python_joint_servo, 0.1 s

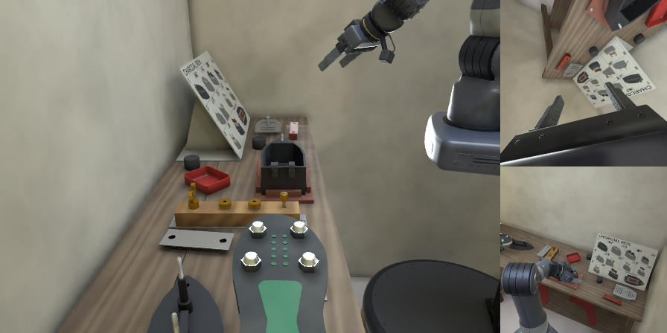R joints -38 9 119 -65 48 -69, 427 95 266, 68 -33 -66, 46 89 3, 81. Torso joints 521. Base. Camera 286 1088 412, 33 -85 -40, -94 -35 -4
arm.servo_j([-0.663, 0.152, 2.080, -1.141, 0.838, -1.210])
arm.gripper.move(0.081)
torso.move(0.521)
base.move(0.000, 0.000, 0.000)

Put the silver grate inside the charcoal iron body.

arm.servo_j([-0.525, 0.287, 1.948, -1.020, 0.771, -1.422])
arm.gripper.move(0.074)
